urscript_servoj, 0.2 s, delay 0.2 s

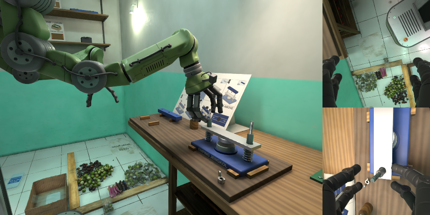R joints 33 -4 59 60 137 114 -58, 513 -509 139, 26 -28 -92, -92 20 -32, 53, tips 19 -35 147, 18 35 146, -18 35 146, -18 -35 146. L joints -19 -44 81 76 135 139 117, 382 60 114, 3 -16 -99, -85 51 -11, 126, tips 18 74 147, 18 -74 147, -18 -74 147, -18 74 147. Torso joints 722. Base. Camera -7 -824 304, 66 71 -23, 73 -68 0
servoj([0.5838, -0.0689, 1.0290, 1.0554, 2.3956, 1.9965, -1.0132]) # right
rq_move(147) # right
set_thumb([0.019, -0.035, 0.147]) # right
set_index([0.018, 0.035, 0.146]) # right
set_middle([-0.018, 0.035, 0.146]) # right
set_ring([-0.018, -0.035, 0.146]) # right
servoj([-0.3243, -0.7650, 1.4150, 1.3287, 2.3567, 2.4268, 2.0370]) # left
rq_move(0) # left
set_thumb([0.018, 0.074, 0.147]) # left
set_index([0.018, -0.074, 0.147]) # left
set_middle([-0.018, -0.074, 0.147]) # left
set_ring([-0.018, 0.074, 0.147]) # left
set_torso([0.722])
set_base([0.000, 0.000, 0.0000])

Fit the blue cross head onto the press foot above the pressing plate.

servoj([0.3467, -0.3873, 0.9185, 1.4842, 2.5153, 1.5901, -0.5850]) # right
rq_move(146) # right
set_ring([-0.018, -0.036, 0.146]) # right
servoj([-0.3245, -0.7612, 1.4127, 1.3267, 2.3584, 2.4251, 2.0384]) # left
set_base([0.000, 0.000, -0.0003])
